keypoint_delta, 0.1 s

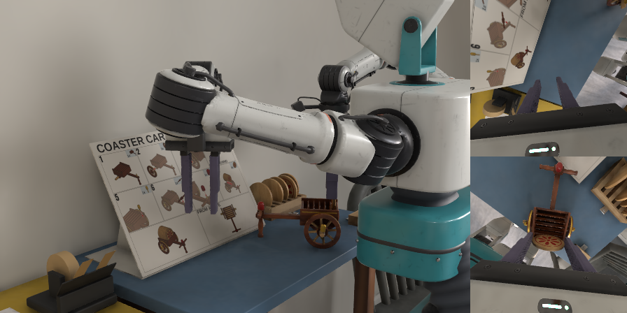R 225 364 1328, 0 100 1, 14 -1 99, 80. L -70 344 1122, 0 100 0, 99 0 -15, 40. Camera 492, 0 21 98, 100 1 0

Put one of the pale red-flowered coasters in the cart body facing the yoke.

R500512500502500512498500488 L500500500
